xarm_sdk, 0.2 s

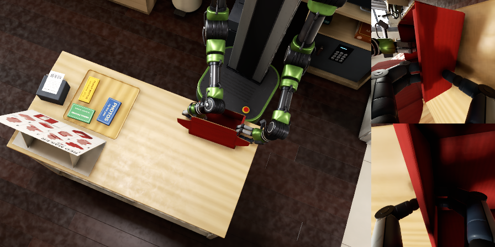R 564 -37 787, 11 -2 -99, -18 98 -4, 4, tips 0 -12 126, 12 9 127, -12 9 128. L 525 182 826, 21 -82 -53, -1 54 -84, 31, tips 0 25 130, 12 -24 131, -12 -23 131. Base. Camera 1128 228 2548, -28 -16 -95, -52 85 1
right.set_servo_cartesian([564.4, -36.8, 787.1, -177.8, 5.8, -169.5])
right.set_gripper_position(30)
right.move_thumb(0.0, -12.3, 126.0)
right.move_index(11.5, 9.2, 127.3)
right.move_middle(-11.5, 9.3, 128.2)
left.set_servo_cartesian([524.8, 181.9, 826.2, -122.0, 6.1, -169.4])
left.set_gripper_position(210)
left.move_thumb(0.0, 24.6, 130.2)
left.move_index(11.5, -23.6, 131.3)
left.move_middle(-11.5, -23.5, 130.8)
base.move(0.0, 0.0, 0.0)

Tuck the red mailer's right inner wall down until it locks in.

right.set_servo_cartesian([563.3, -36.0, 781.3, -177.4, 5.6, -169.6])
right.set_gripper_position(0)
right.move_thumb(0.0, -0.3, 119.3)
right.move_index(11.5, 3.0, 124.7)
right.move_middle(-11.5, 0.8, 124.7)
left.set_servo_cartesian([523.1, 189.7, 836.3, -121.9, 6.0, -169.9])
left.set_gripper_position(185)
left.move_thumb(0.0, 22.0, 129.7)
left.move_index(11.5, -22.9, 131.4)
left.move_middle(-11.5, -22.2, 129.8)
